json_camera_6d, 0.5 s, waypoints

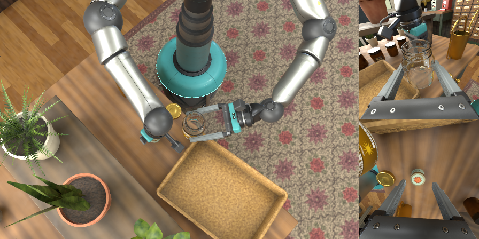R -83 44 944, -14 17 97, -74 63 -22, 66. L 37 21 886, -95 20 25, -12 -94 31, 68. Camera 985, 1 -30 -95
{"right": {"position": [-0.083, 0.044, 0.944], "rotation": [0.656, 0.754, -0.037, -0.741, 0.634, -0.219], "gripper": 0.066}, "left": {"position": [0.037, 0.021, 0.886], "rotation": [-0.301, -0.259, -0.918, -0.121, -0.944, 0.306], "gripper": 0.068}}

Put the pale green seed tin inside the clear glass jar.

{"right": {"position": [-0.085, 0.047, 0.978], "rotation": [0.657, 0.753, -0.038, -0.741, 0.635, -0.219], "gripper": 0.026}, "left": {"position": [0.037, 0.020, 0.886], "rotation": [-0.299, -0.260, -0.918, -0.121, -0.944, 0.307], "gripper": 0.059}}
